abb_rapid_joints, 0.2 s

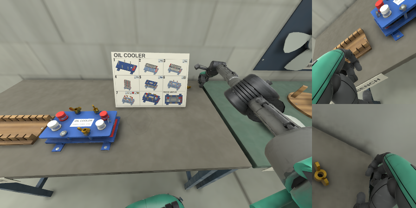R joints 84 32 -51 12 59 -48 1, 700 -524 874, 2 4 -100, 92 -40 0, 22, tips 17 21 107, 17 72 107, 6 44 74, -10 40 66, -22 39 59. L joints -22 38 65 131 76 -96 -15, 301 463 979, 0 0 -100, -99 17 0, 27, tips 16 -18 107, 16 -76 108, 7 -43 74, -10 -40 66, -22 -39 60. Torso joints 240. Base. Head -15 36. Camera 141 -23 1297, 70 -21 -68, -26 -97 3
T_ROB_R: MoveAbsJ [83.5,32.1,-50.9,12.1,58.9,-47.7,1.0], vmax, fine, tool0;
T_ROB_R: g_MoveTo 21.9;
T_ROB_R: Set_thumb [16.6,21.1,106.6];
T_ROB_R: Set_index [16.8,72.3,107.4];
T_ROB_R: Set_middle [5.8,43.7,74.3];
T_ROB_R: Set_ring [-10.0,40.3,65.7];
T_ROB_R: Set_little [-21.7,39.0,59.5];
T_ROB_L: MoveAbsJ [-21.9,38.4,65.1,130.5,75.7,-95.9,-15.2], vmax, fine, tool0;
T_ROB_L: g_MoveTo 27.2;
T_ROB_L: Set_thumb [15.7,-17.7,106.6];
T_ROB_L: Set_index [16.1,-76.3,107.8];
T_ROB_L: Set_middle [6.6,-43.4,74.2];
T_ROB_L: Set_ring [-9.8,-40.0,65.8];
T_ROB_L: Set_little [-21.7,-38.8,59.9];
Set_torso [240.5];
Set_base [0.0,0.0,0.0];
Set_head [-15.1,36.0];

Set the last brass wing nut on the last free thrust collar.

T_ROB_R: MoveAbsJ [80.3,34.0,-52.4,21.4,55.6,-49.3,9.7], vmax, fine, tool0;
T_ROB_R: Set_thumb [16.4,21.1,107.1];
T_ROB_R: Set_middle [5.7,43.8,73.7];
T_ROB_R: Set_ring [-10.0,40.1,65.3];
T_ROB_R: Set_little [-21.5,39.0,59.5];
T_ROB_L: MoveAbsJ [-21.9,38.3,65.1,130.7,75.7,-95.9,-15.1], vmax, fine, tool0;
T_ROB_L: g_MoveTo 27.6;
T_ROB_L: Set_thumb [15.8,-17.7,106.6];
T_ROB_L: Set_index [16.0,-76.2,107.8];
T_ROB_L: Set_middle [6.6,-43.5,73.6];
T_ROB_L: Set_ring [-9.8,-40.2,65.3];
T_ROB_L: Set_little [-21.5,-38.7,59.9];
Set_base [-0.1,0.0,0.0];
